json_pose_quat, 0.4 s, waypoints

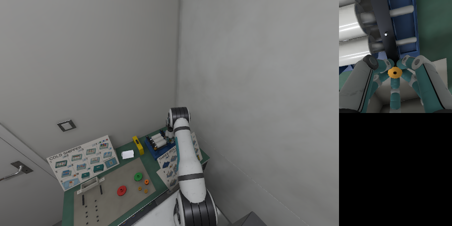R 621 -275 141, 0 0 -100, -91 -41 0, 19, tips 0 -18 146, 17 -6 146, 10 13 146, -11 14 146, -17 -6 146. Base. Camera 17 137 1033, 67 -44 -60, -55 -83 0
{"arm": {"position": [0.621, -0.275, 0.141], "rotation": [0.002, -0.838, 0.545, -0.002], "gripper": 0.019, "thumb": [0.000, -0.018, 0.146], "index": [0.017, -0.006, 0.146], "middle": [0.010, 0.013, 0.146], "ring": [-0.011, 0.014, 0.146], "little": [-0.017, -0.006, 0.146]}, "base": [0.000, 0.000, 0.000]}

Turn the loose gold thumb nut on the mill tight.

{"arm": {"position": [0.620, -0.276, 0.143], "rotation": [0.001, -0.621, 0.784, -0.001], "gripper": 0.005, "thumb": [0.000, -0.015, 0.145], "index": [0.014, -0.004, 0.144], "middle": [0.008, 0.010, 0.144], "ring": [-0.008, 0.011, 0.144], "little": [-0.012, -0.005, 0.144]}}
